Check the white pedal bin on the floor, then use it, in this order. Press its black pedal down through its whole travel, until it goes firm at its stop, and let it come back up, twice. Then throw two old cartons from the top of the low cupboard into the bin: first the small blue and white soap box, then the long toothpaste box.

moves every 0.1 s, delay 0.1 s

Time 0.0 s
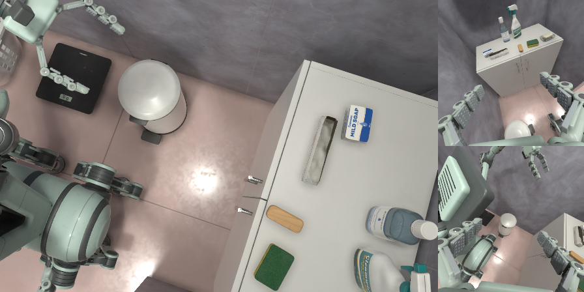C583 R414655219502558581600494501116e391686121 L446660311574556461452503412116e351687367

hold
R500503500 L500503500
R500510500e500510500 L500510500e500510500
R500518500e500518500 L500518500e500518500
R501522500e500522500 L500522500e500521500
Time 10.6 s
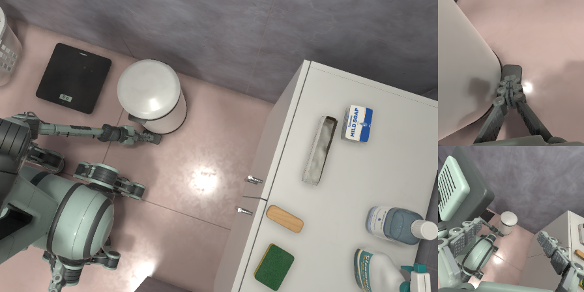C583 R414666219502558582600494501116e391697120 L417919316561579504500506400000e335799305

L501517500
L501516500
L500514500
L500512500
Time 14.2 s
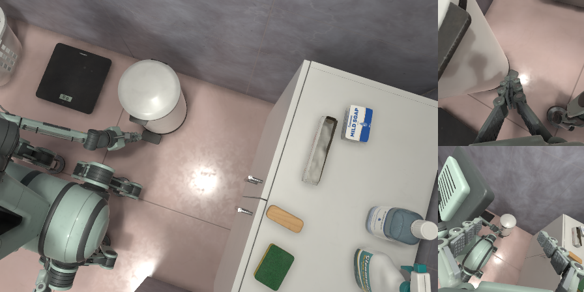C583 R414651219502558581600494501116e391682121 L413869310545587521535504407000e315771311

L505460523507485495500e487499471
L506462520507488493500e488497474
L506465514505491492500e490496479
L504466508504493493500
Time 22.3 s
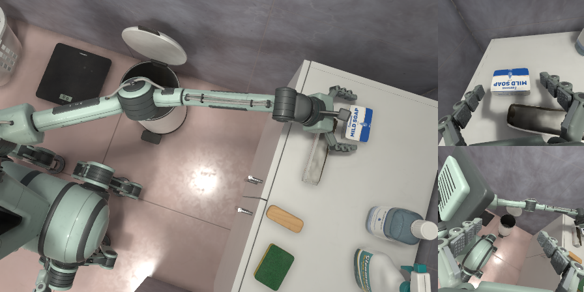C583 R414651219502558581600494501116e391682121 L585723295582557496495500400116e452707306

L505512499500500500460e500484495
L503506503500500500460e499487496
hold
L500500502500500500500
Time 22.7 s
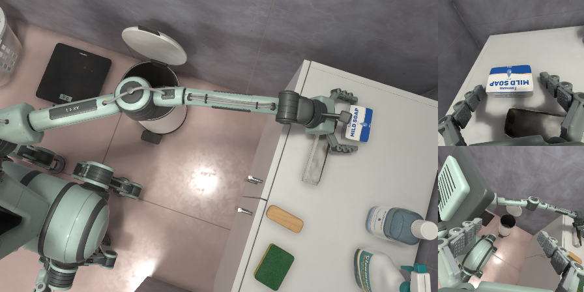C583 R414651219502558581600494501116e391682120 L587729295582556496495500400116e452700304

L499500500500500500460
L500500500500500500460
L500500500500500500490
L500501499500500500490
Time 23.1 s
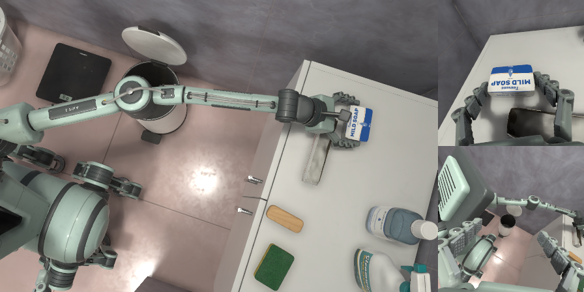C583 R414651219502558581600494501116e391682120 L587728296583556496495500400095e452700304

L500501500500500500490
L500496500
L499487500
L496476500
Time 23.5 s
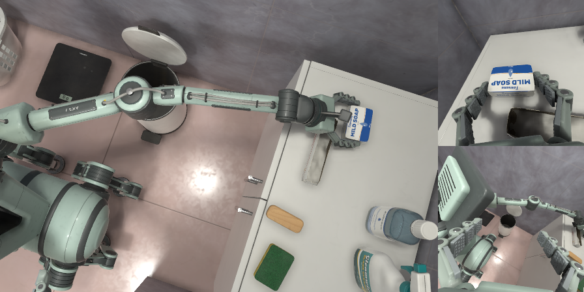C583 R414651219502558581600494501116e391682120 L587728296582557496495500400094e452700304

L493469499
L488469499e492481519
L482473499
L481482500
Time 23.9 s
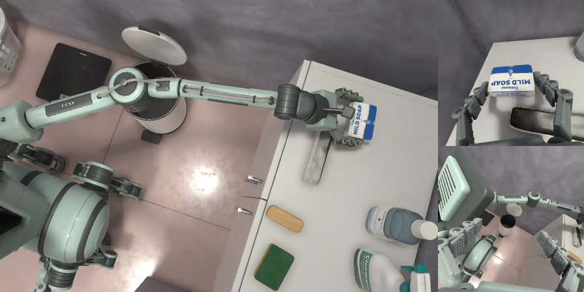C583 R414651219502558581600494501116e391682120 L584716295583556496495500400094e450694309

L490492500
hold
L500501499
L500500499
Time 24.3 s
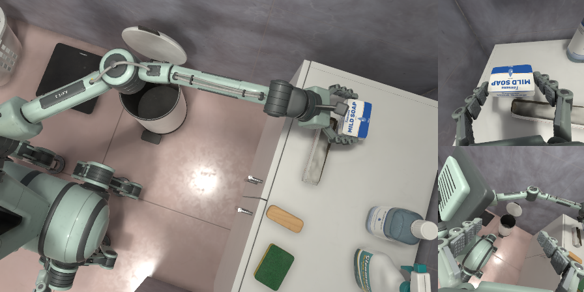C583 R414651219502558581600494501116e391682120 L579712296582556496495500400094e447691317

L496499503500499500500
L486498508499498501500
L475497514497497502500
L467499518496496503500
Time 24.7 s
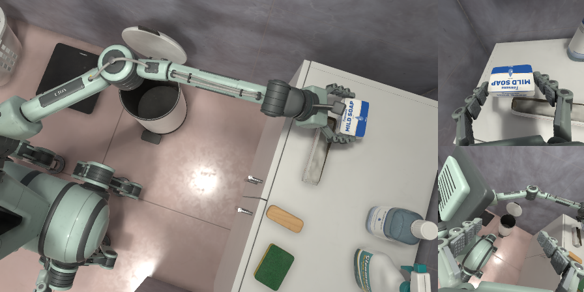C583 R414651219502558581600494501116e391682121 L576712297582557497497499400094e445690321

L461502520497494503500
L457503522497493502500e471500540
L454505522497492502500e469502538
L452509522498491503500
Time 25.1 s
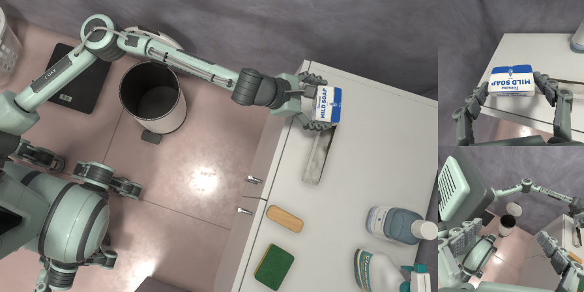C583 R414651219502558582600495501116e391682121 L560712305581559501506495400094e433690339

L452514521499490503500
L452519520499489503500
L454523518500488503500
L456528516501488503500
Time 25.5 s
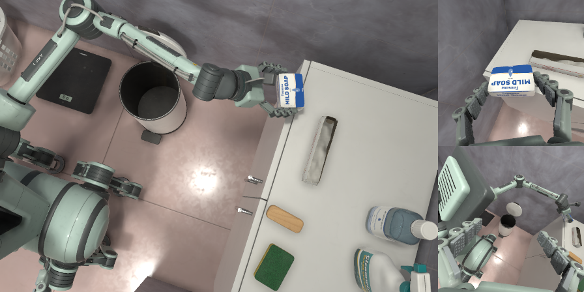C583 R414651219502558582600494501116e391682120 L539717315578561512521493402094e420695353

L458534514501488504500
L460537513501488504500
L462539512502488504500
L463541511502488504500
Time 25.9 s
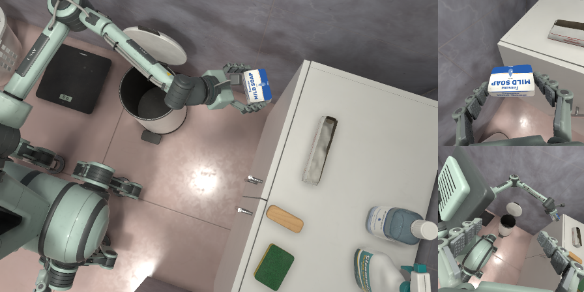C583 R414651219502558581600494501116e391682120 L520731321573564526538495408094e411701359

L464542510502488504500
L465542510503488504500
L465543509503489504500
L465543509502489503500
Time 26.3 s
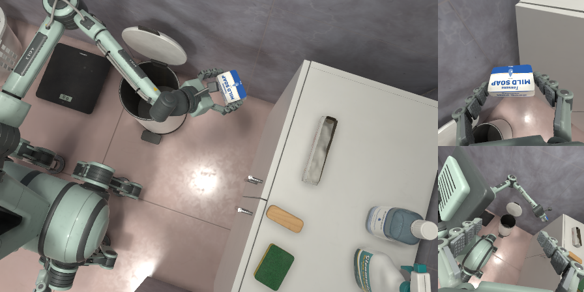C583 R414651219502558581600494501116e391682120 L504749325563566541554500416094e406704362

L464541509502489503500
L464541509502490504500
L464541509502491504500
L464540510501491503500
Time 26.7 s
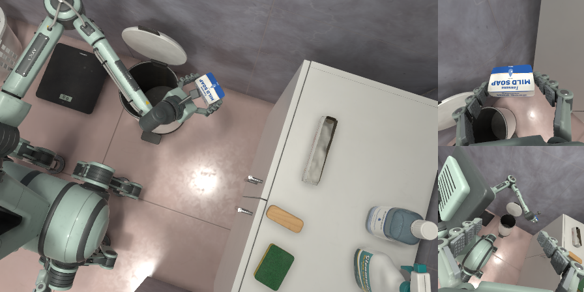C583 R414651219502558581600494501116e391682120 L488768329553567552567506426094e405707363

L463539510501491503500
L462538510501491504500
L462538510501491504500e505503498
L461538511501491503500
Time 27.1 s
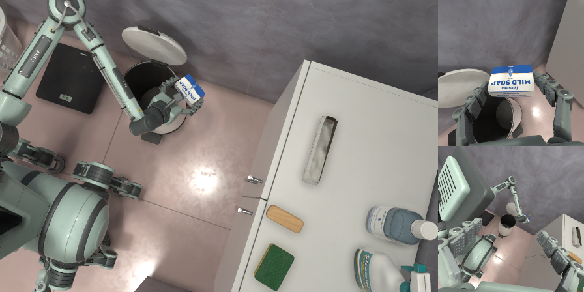C583 R414651219502558581600494501116e391682120 L472786334542568560576510435094e405709363

L462536511501492503500
L461537511500492503500
L461536511500491503500
L461536512500492503500
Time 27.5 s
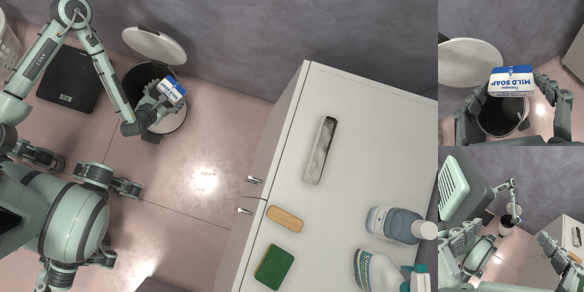C583 R414651219502558581600494501116e391682120 L454802339532568566583514446094e407711361

L462538512499492502500
L465539513499493502500e503514497
L468541512499493502500
L473544512498494501500
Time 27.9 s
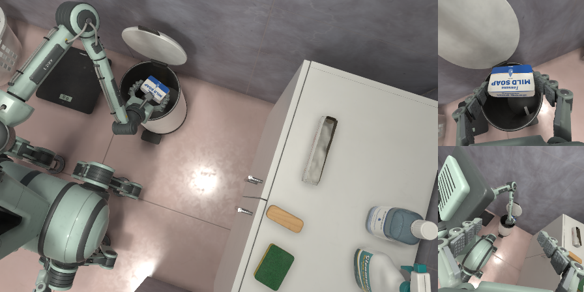C583 R414651219502558581600494501116e391682120 L438820344521569569588516456094e410716359

L482545511498495500500
L492545510497497499500
L499540507497499498500e506521490
L503532504498499498500e503520491
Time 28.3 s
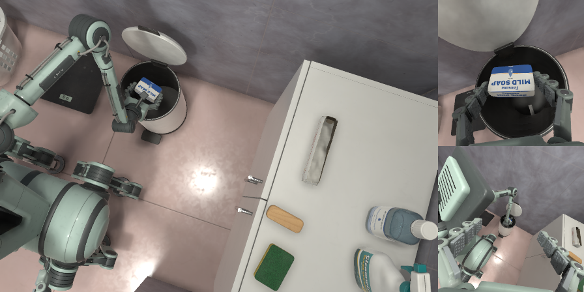C583 R414651219502558581600494501116e391682121 L430840350516570569592515463094e415726354

L503523502498499499522
L502512501
L501504500
hold
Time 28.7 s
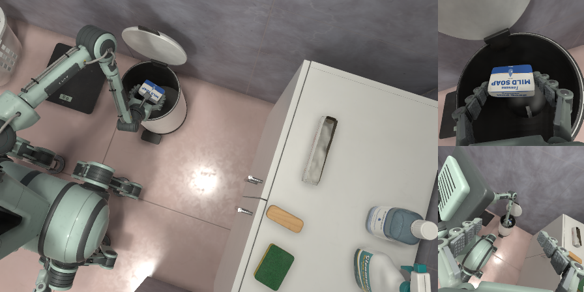C583 R414651219502558581600494501116e391682120 L431851351517572568592513464094e416732351

hold
hold
hold
hold
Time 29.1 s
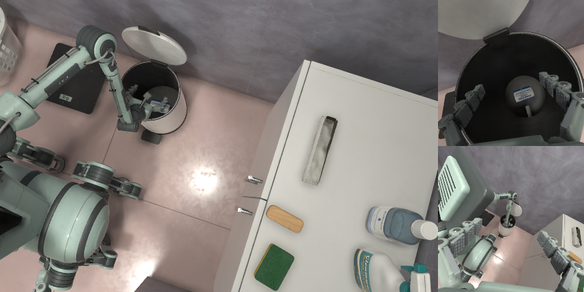C583 R414651219502558581600494501116e391682120 L431851351517572567592513463116e416732351

hold
L497484497500501500500
L495468494501501500500
L498458491501502500500
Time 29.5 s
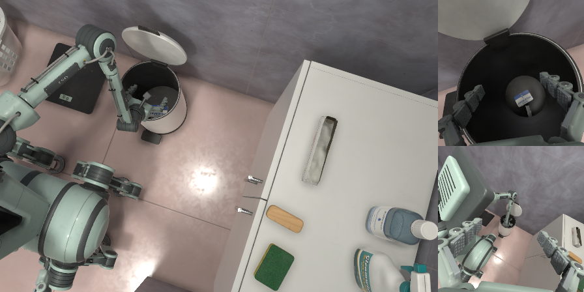C583 R414651219502558581600495501116e391682120 L430848351517572567592513463116e415731352

L503454488500502500500
L510453486500503498500
L517454484500504497500
L525456483500505497500
